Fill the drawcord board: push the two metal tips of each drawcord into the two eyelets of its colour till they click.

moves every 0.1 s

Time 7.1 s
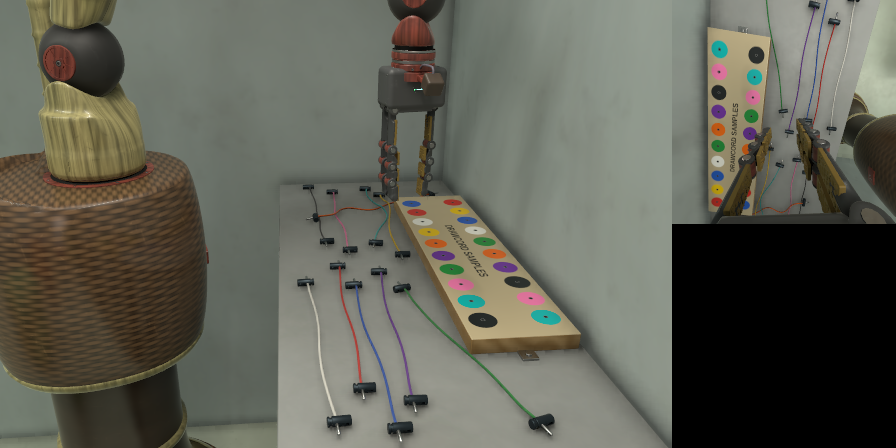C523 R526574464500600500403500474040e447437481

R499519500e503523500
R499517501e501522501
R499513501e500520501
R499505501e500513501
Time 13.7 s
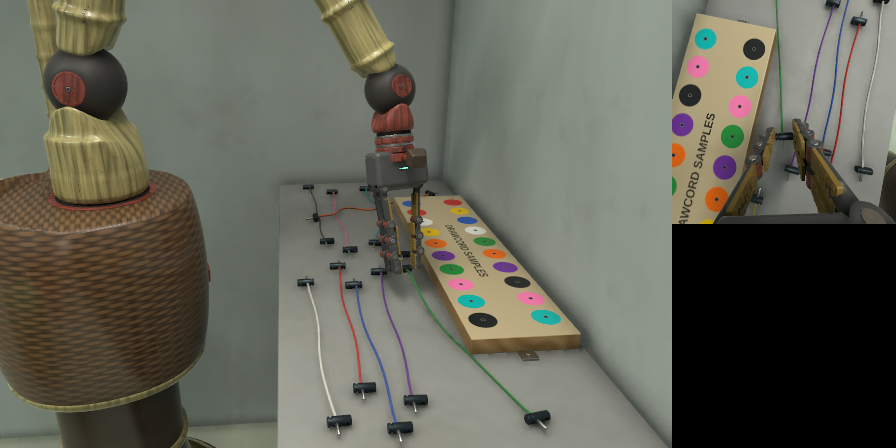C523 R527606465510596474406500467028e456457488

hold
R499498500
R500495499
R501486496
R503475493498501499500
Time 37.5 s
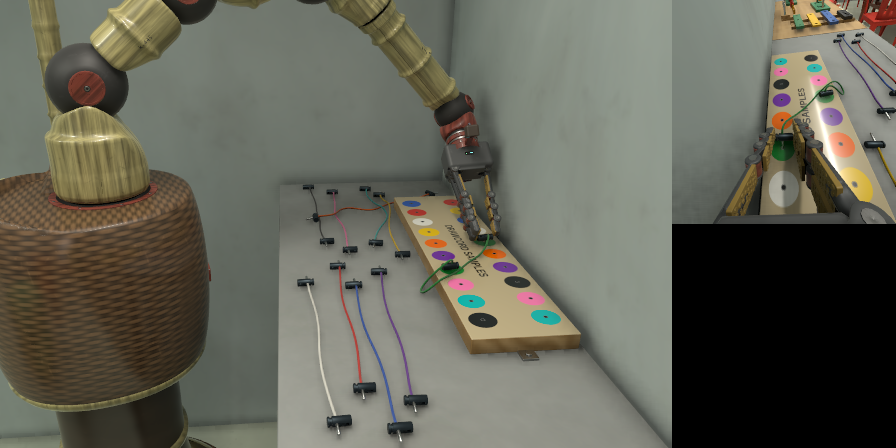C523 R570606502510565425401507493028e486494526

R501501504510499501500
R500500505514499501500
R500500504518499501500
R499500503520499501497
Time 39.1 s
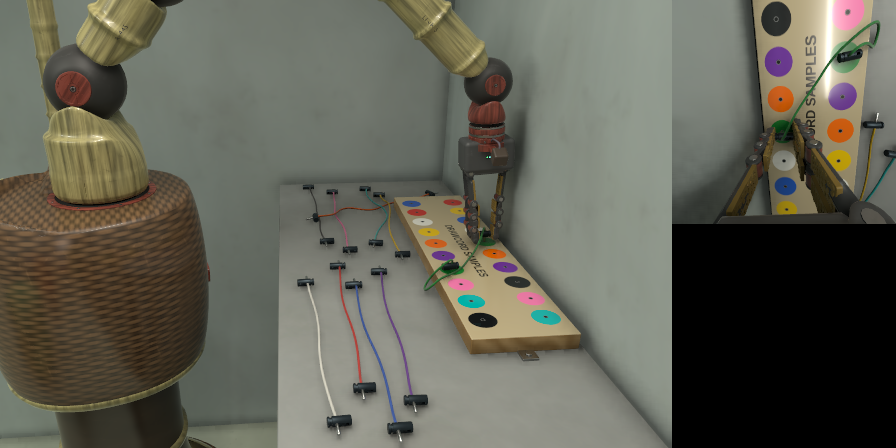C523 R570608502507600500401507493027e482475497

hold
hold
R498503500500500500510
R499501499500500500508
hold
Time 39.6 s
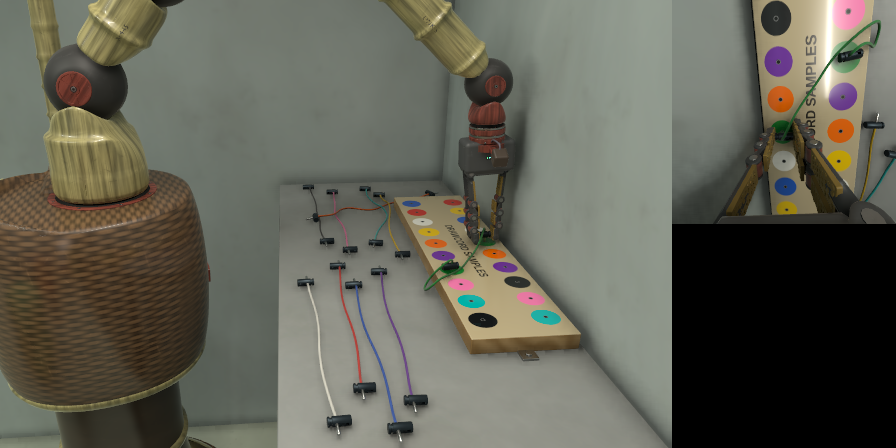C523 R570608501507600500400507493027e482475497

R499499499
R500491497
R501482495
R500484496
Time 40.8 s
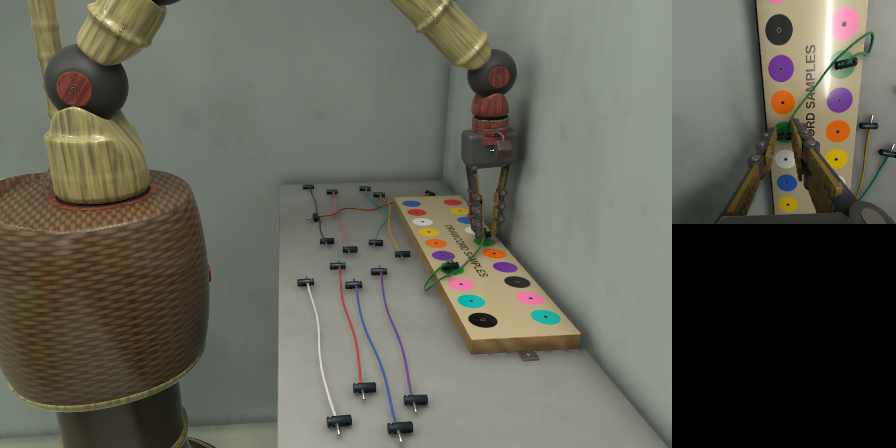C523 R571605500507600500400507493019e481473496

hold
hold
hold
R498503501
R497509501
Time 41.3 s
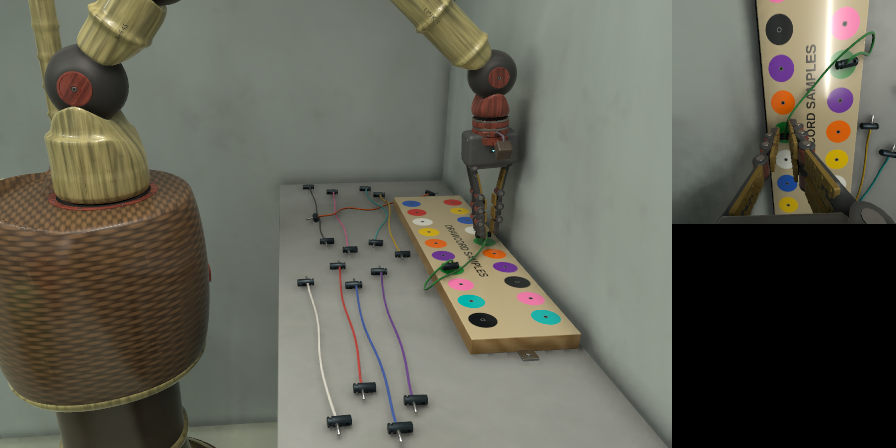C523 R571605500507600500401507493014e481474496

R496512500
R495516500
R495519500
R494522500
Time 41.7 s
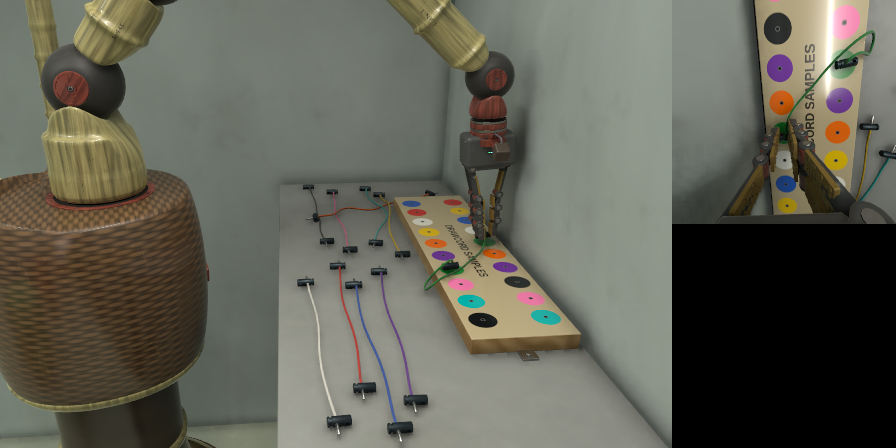C523 R570605500508600501401508493014e481474496

hold
hold
R497513501499500501497
R499505501499500501496
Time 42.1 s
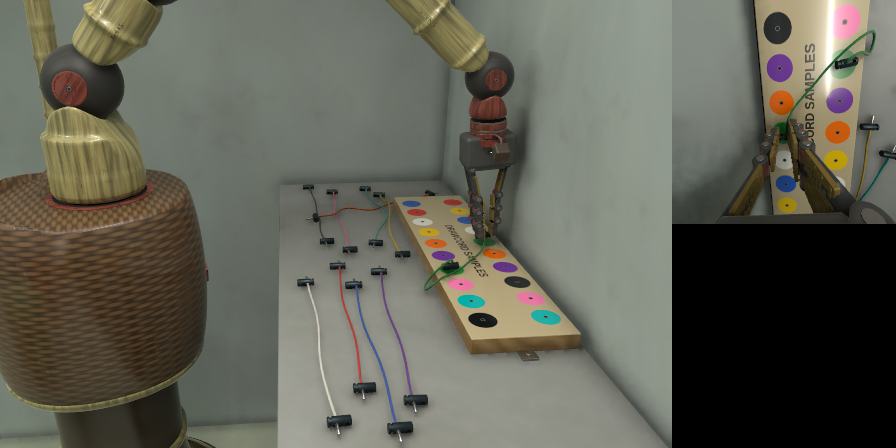C523 R570605500508600501401508493014e481475496

R500504501499500500509
R499504500499500499490
R498503499499500499503
R498503497
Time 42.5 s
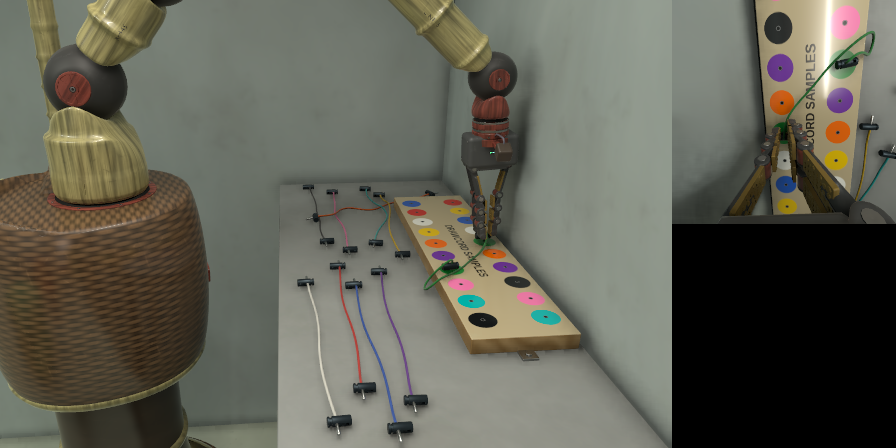C523 R570606500506600500400506493011e481475496

R499503497500500499500
hold
hold
R499498500500500500500
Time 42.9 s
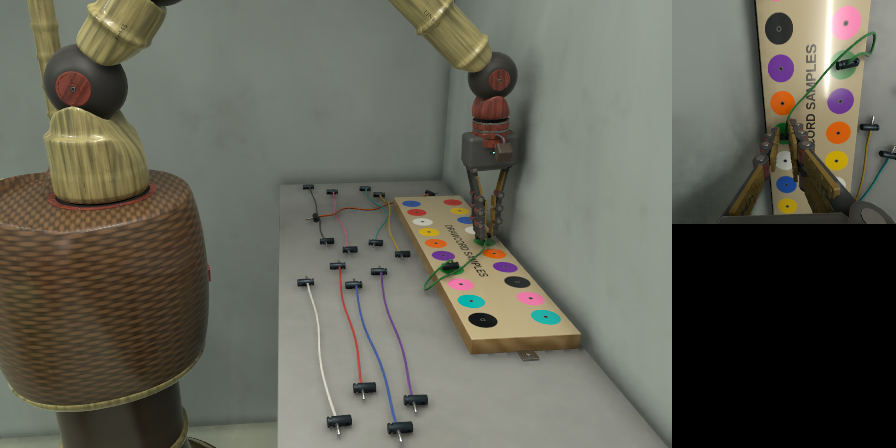C523 R571605499507600501401507493014e481474496

hold
hold
hold
hold
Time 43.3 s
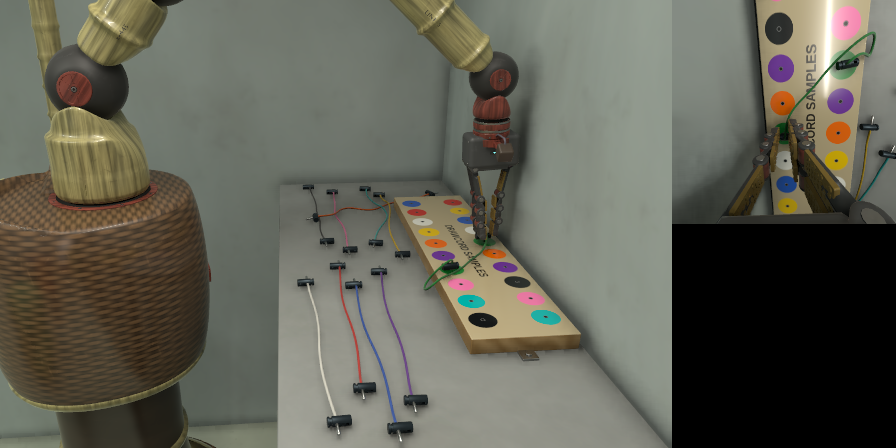C523 R571605499506600501400506493014e481474495

R498502501499500499500
R497506502
R496510502499500499500
R494514502
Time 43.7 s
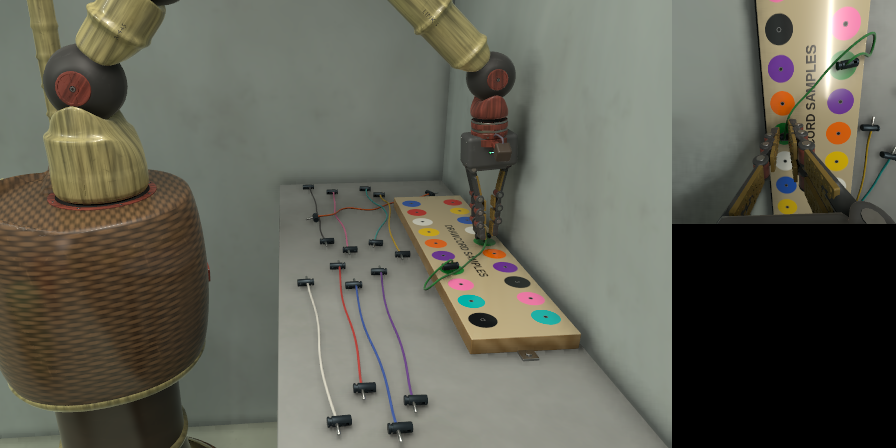C523 R570605499508600500401508492014e481474496

R494517502
R494520502
R494520502
hold
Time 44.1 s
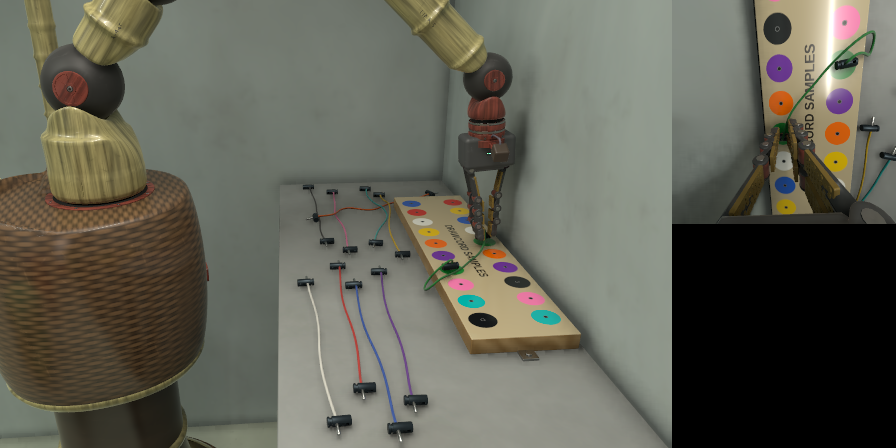C523 R570606500508600500401508492014e481474496

hold
R493524501
R492527501
R492528501
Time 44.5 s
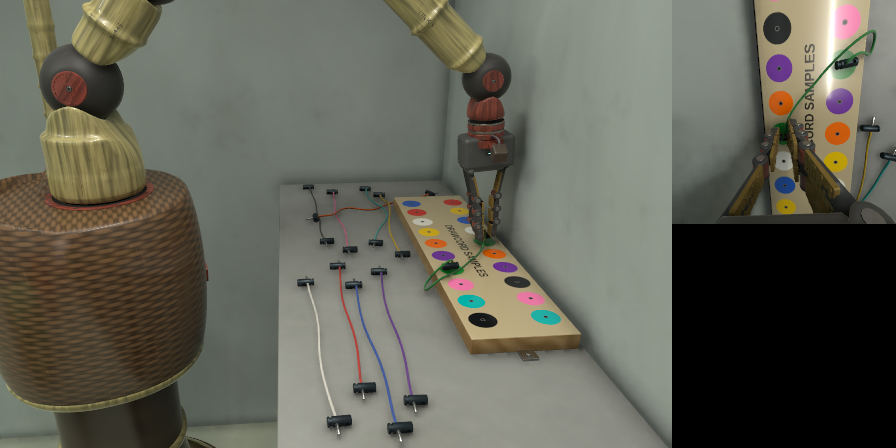C523 R570606499509600501401509492014e481474496

hold
hold
R491531501
R490534501
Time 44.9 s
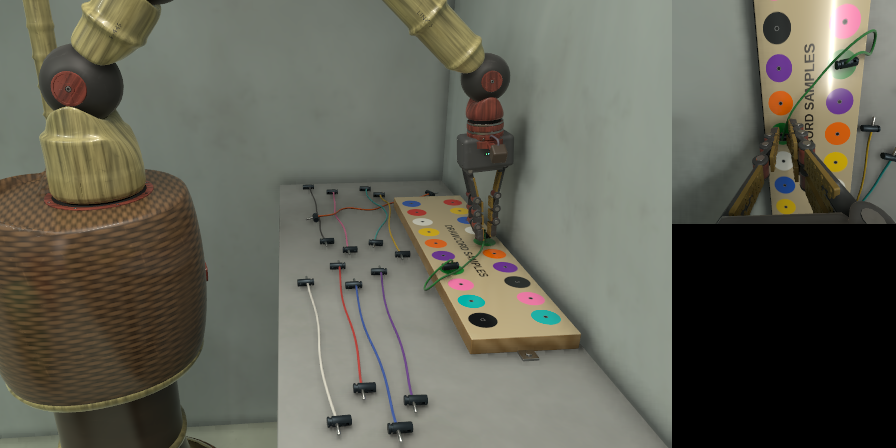C523 R570606499510600501401510492014e481474496

R490535501
hold
hold
hold
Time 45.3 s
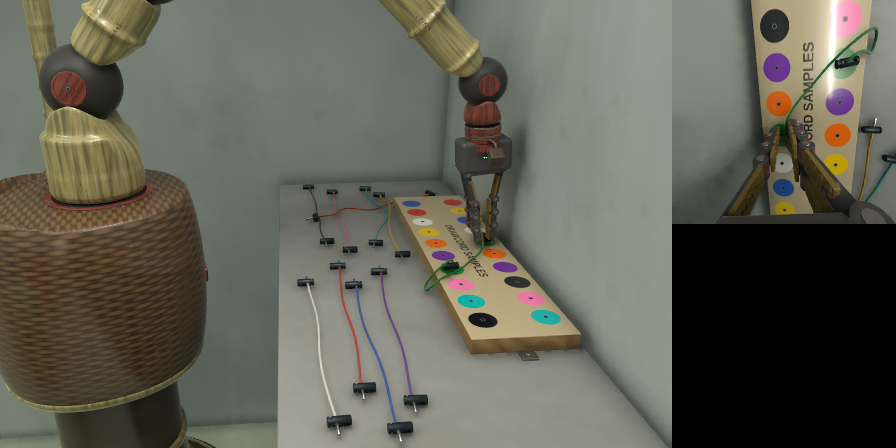C523 R569607499510599501401510493014e481475496

hold
R498514502
R502501502499500503525
R503491502
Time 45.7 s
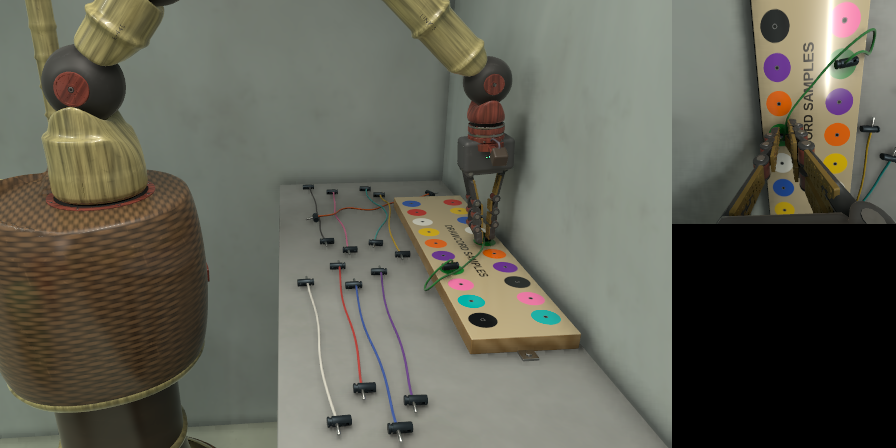C523 R569607500507600501401507492013e481475496

R500481504
R486469511
R471462521500501499500
R462464535
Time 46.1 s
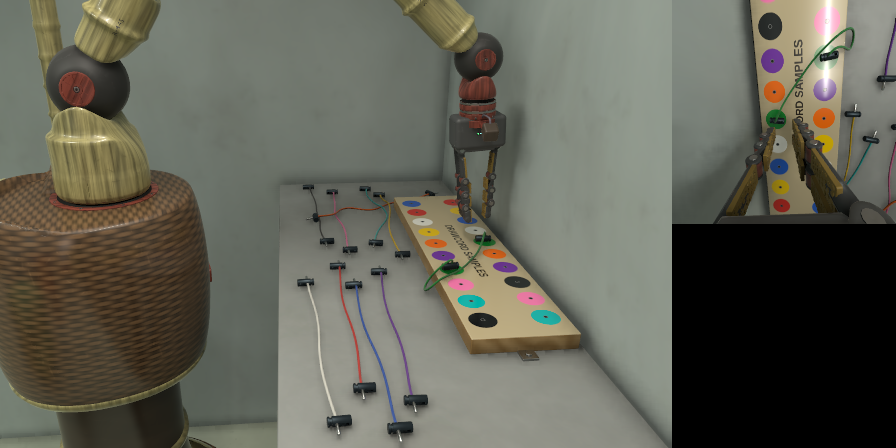C523 R564596506508600500401508493031e475467498

R460473546500502501500
R463484556500503502500
R468490561500503504500
R470495564500503505500
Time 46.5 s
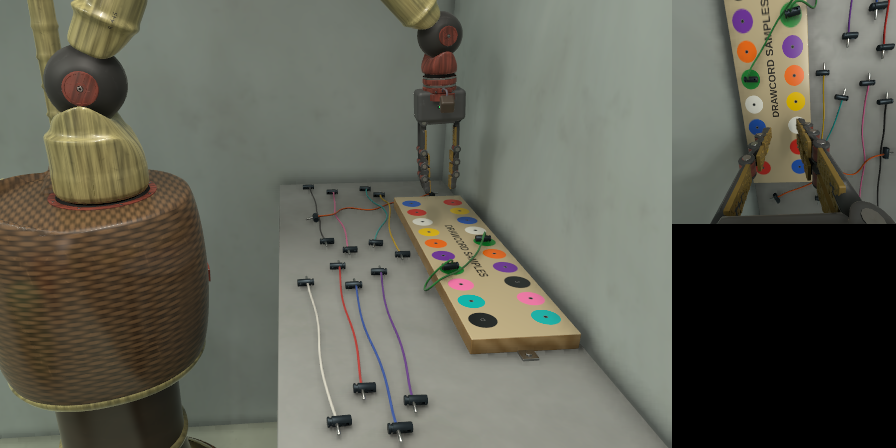C523 R550590528505600500400505497040e465458507

R472496565500503505500
R472498566500503504500
R473500566500503502500
R474502566501503501500
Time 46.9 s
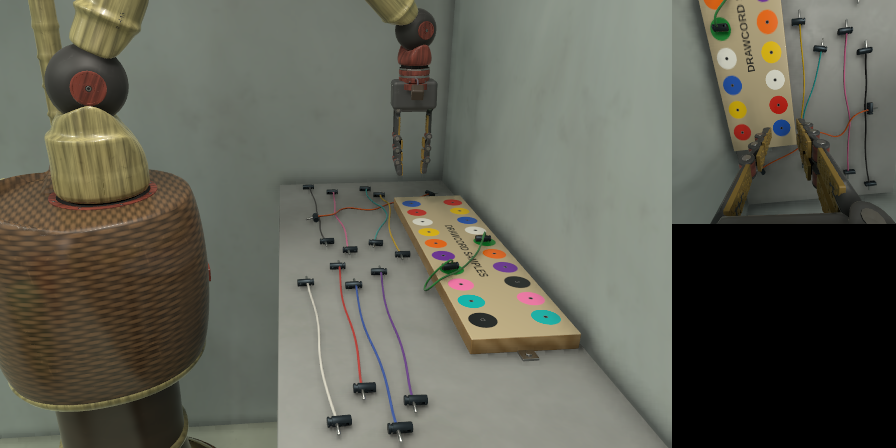C523 R540590555502600498400502501040e461458520

R474505564501503501500
R475512561501503501500
R476519555501503500500
R480524543501502500500
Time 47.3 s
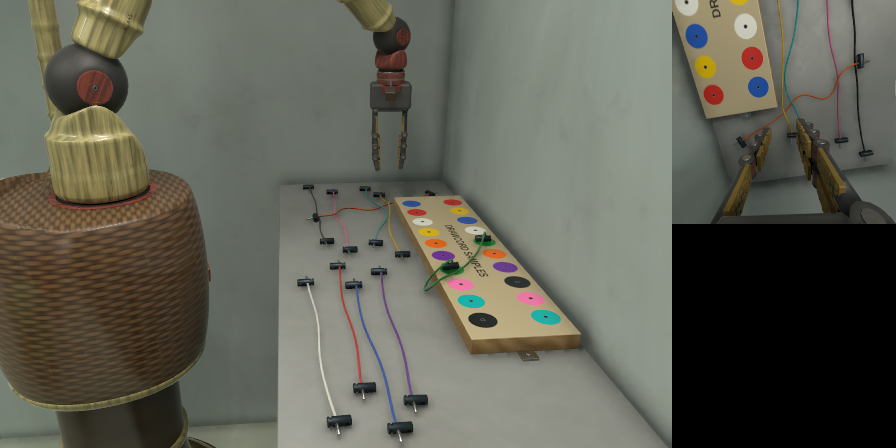C523 R531594576501600498400501505040e459462533

R484524530
R489520517
R494512510
R497504504
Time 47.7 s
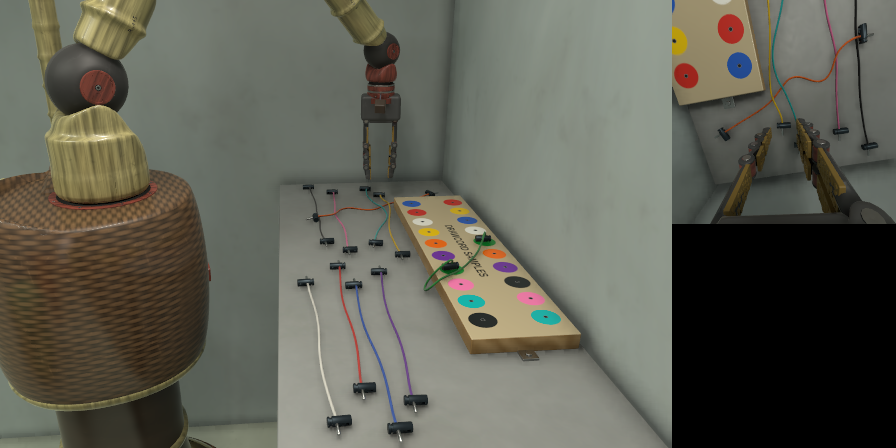C523 R527603586501600499400501506040e459467539

hold
hold
hold
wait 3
R501510496501500500500
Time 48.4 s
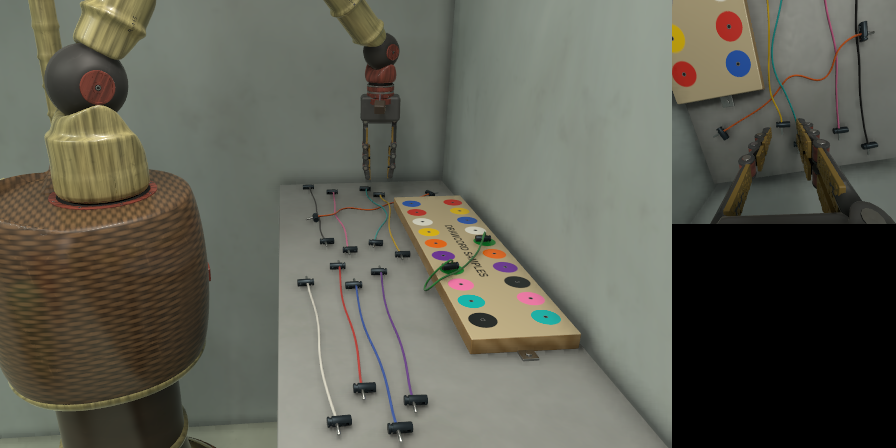C523 R527603586501600499400501505040e460467539

R502520493
R501525493
R500520497
R499514499
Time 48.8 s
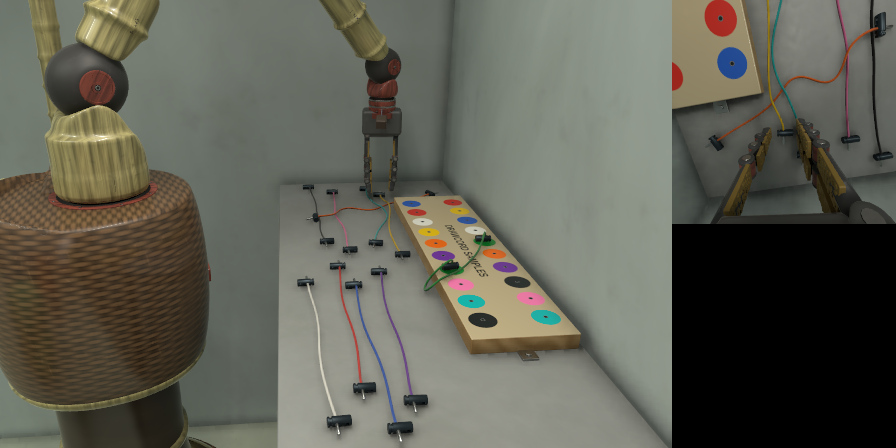C523 R528612585501600500400501505040e463472540

R498510499
R499504499
hold
hold
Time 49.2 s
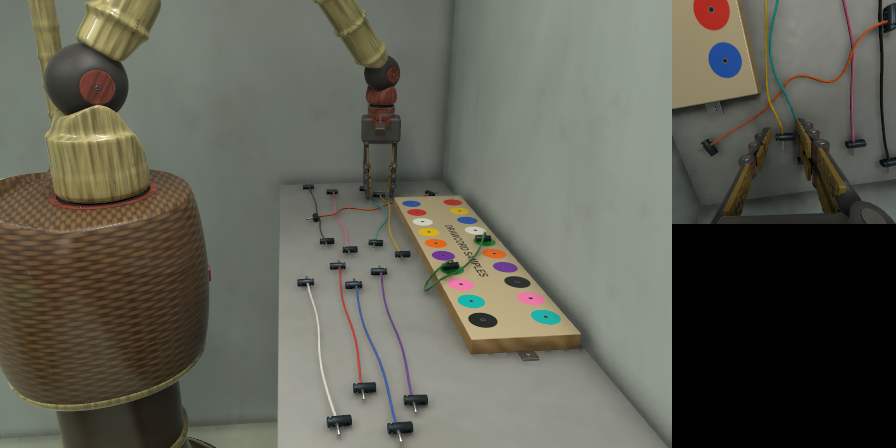C523 R527615585501600500400501505040e464473541

R500498499501500500486
hold
hold
hold
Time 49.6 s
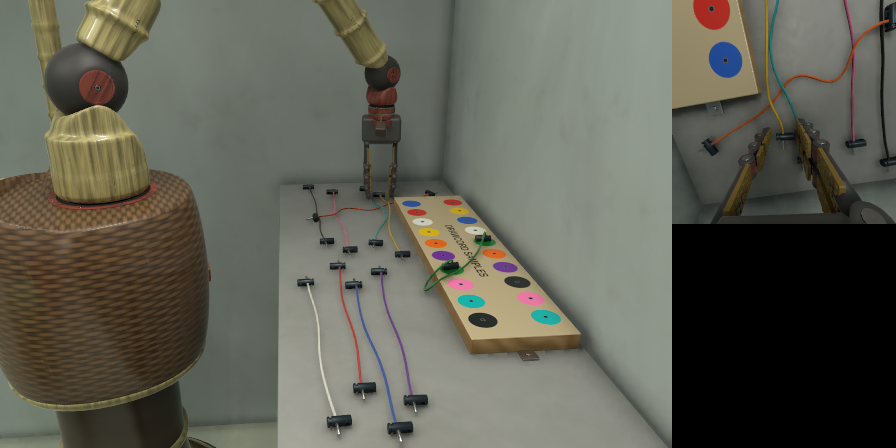C523 R528615585501600501400501505040e464473541

hold
hold
hold
hold
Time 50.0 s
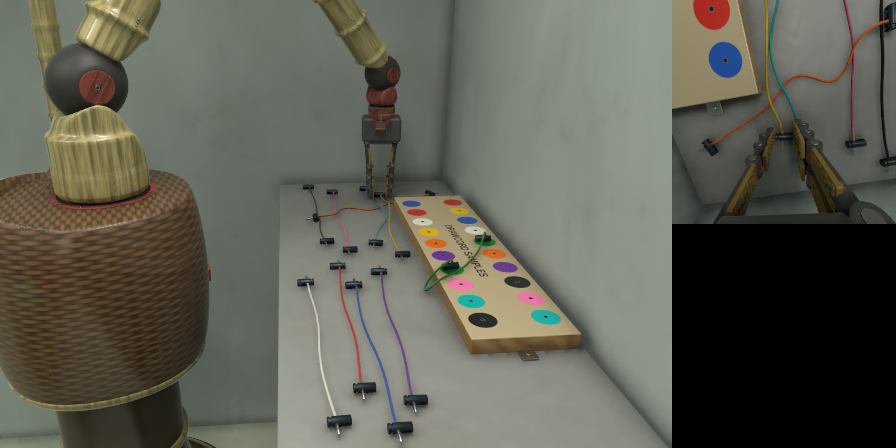C523 R528615585501600501400501505028e464473541

R499498499499500500500
R499498500493500501500
R499497501486500501500
R500498503483500500500
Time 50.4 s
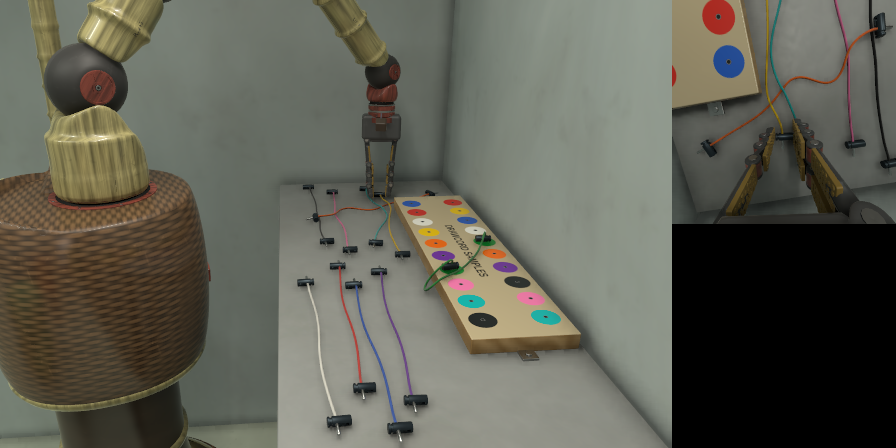C523 R527615585499599488400500505028e464476544

R500497503484500500500
R500492501488500500500
R500486499493500500500
R499478498496500500500
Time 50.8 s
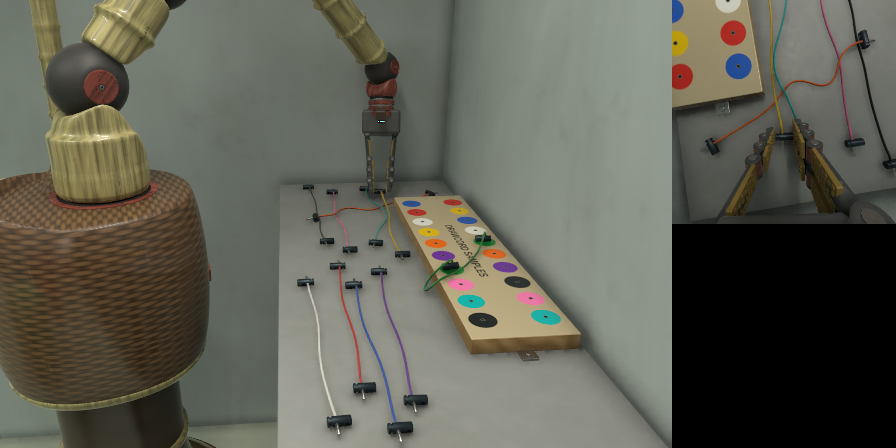C523 R528612586499597474400501505028e464480551

R499473498
R500479499
hold
R499499499
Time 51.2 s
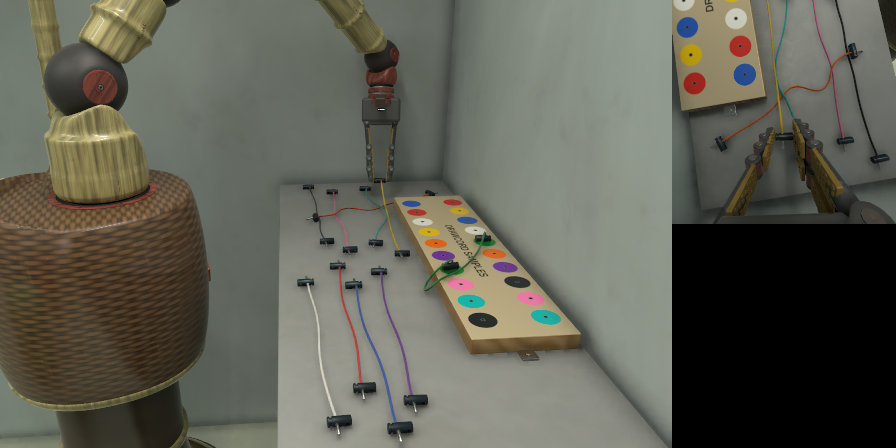C523 R527606586499596473400501505028e463477550

hold
hold
hold
hold
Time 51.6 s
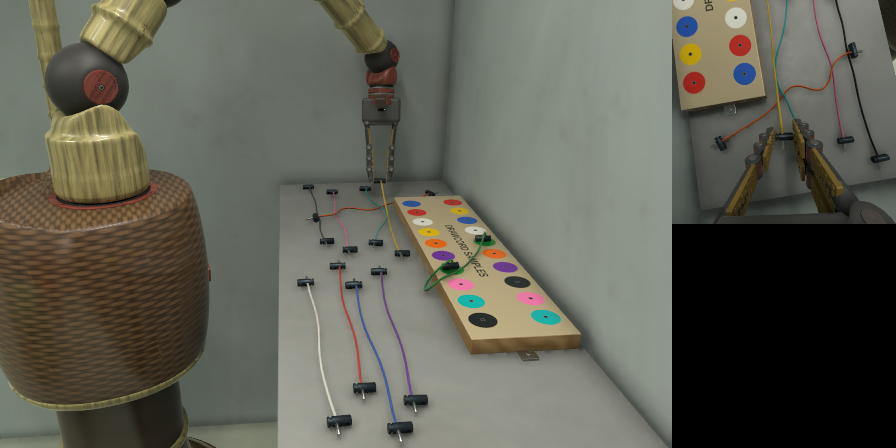C523 R527606586499596473400501505028e462477550

R500486495
R501473489
R502454478500496500500
R501447465499492500500
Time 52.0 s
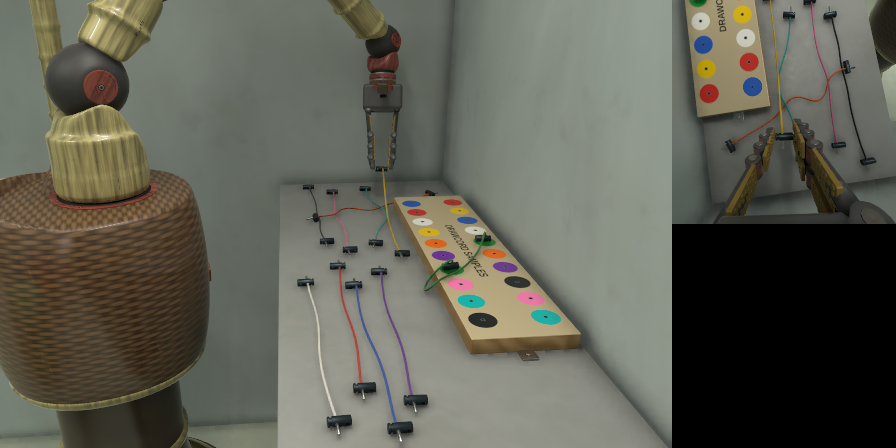C523 R528594581500596473400501502028e460471546

R503451450496488499500
R503466438492486500500
R505482430487486499500
R506490429484487498500
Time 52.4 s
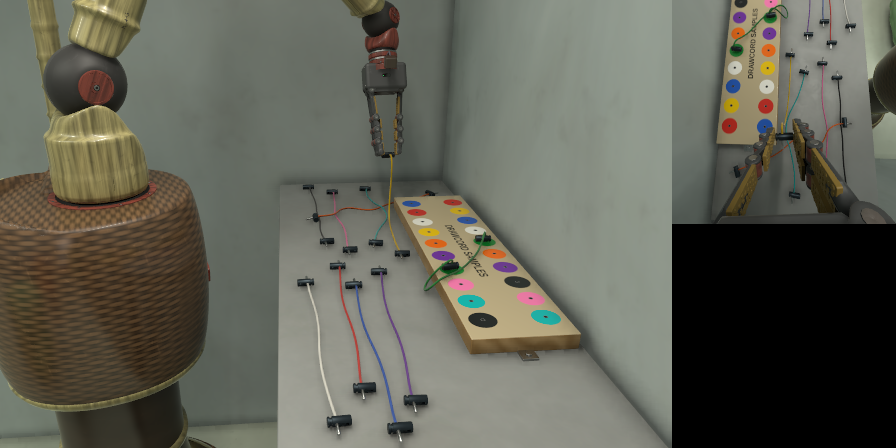C523 R529582556507592463401501484028e453458534

R506498428481490497500
R507502428479494496500
R511509429479497495500
R517515433480499495500
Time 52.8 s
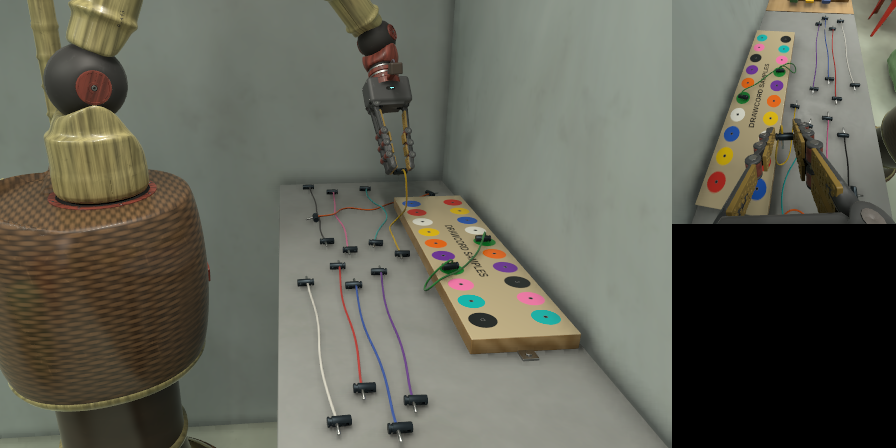C523 R533584528515579441403501476028e454458529

R524527444482500495500
R530535458485500495500
R527538473489499497500
R521534484493499498500
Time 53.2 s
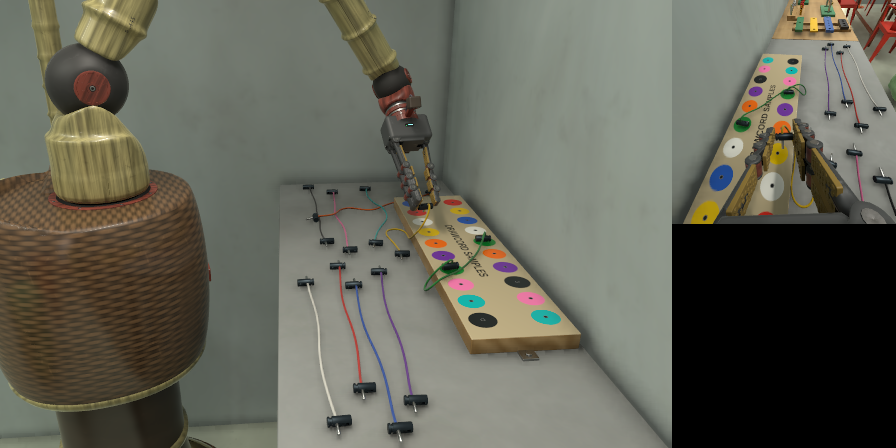C523 R544597513518566427403500476028e467471530

R513525492496499498500
R506516497
R502508499
hold
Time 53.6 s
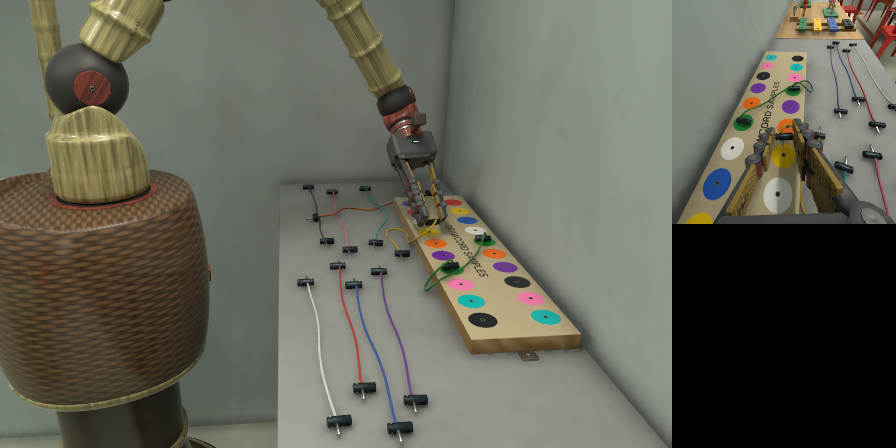C523 R546603512519564426403501475028e472478532

hold
R500499499
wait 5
R498499502
R497501505
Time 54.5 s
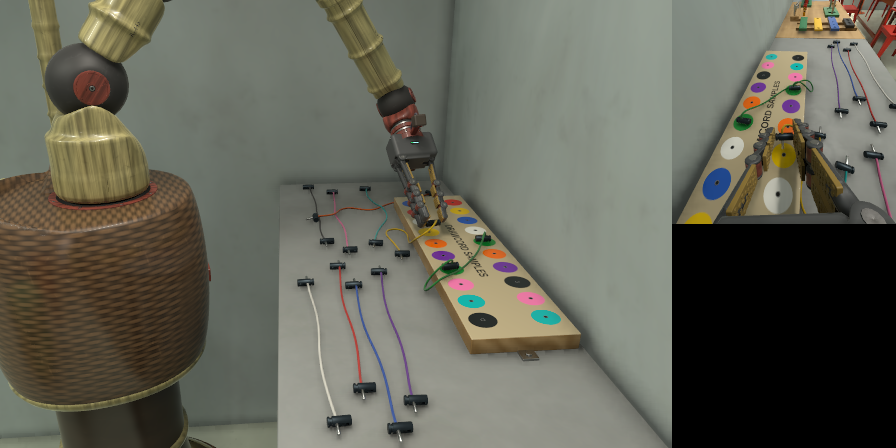C523 R546603512519564426403501475028e472479532

R497502505
R498503503
R499503500
R500504499
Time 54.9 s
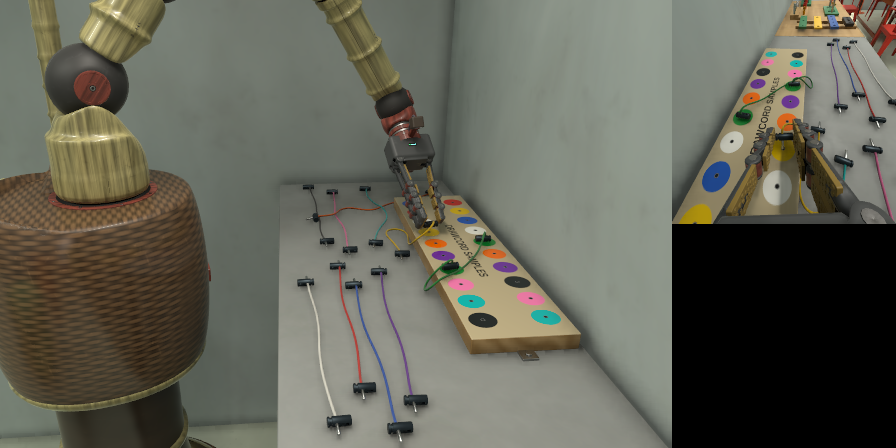C523 R546605514519564426403501475028e472480534

R500504498
R500503499
R499501499
hold
